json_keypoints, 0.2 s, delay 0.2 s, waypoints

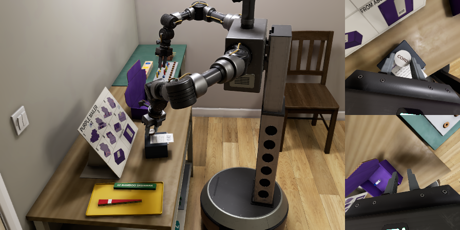R 590 -248 195, 17 14 -98, -47 -86 -20, 26. L 454 379 112, 28 -19 -94, -57 -82 0, 41. Base. Camera -65 1679 1015, 26 -82 -50, -96 -27 -5
{"right": {"points": [569.4, -264.4, 312.6, 600.4, -228.5, 200.0, 578.8, -267.7, 190.8]}, "left": {"points": [420.4, 401.3, 225.4, 436.0, 353.5, 112.2, 471.2, 403.6, 112.5]}, "base": [0.0, 0.0, 0.000]}

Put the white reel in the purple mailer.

{"right": {"points": [569.7, -264.1, 312.5, 600.5, -228.4, 199.8, 578.9, -267.7, 190.7]}, "left": {"points": [461.7, 279.5, 223.9, 478.4, 232.1, 111.1, 511.8, 280.2, 111.0]}}
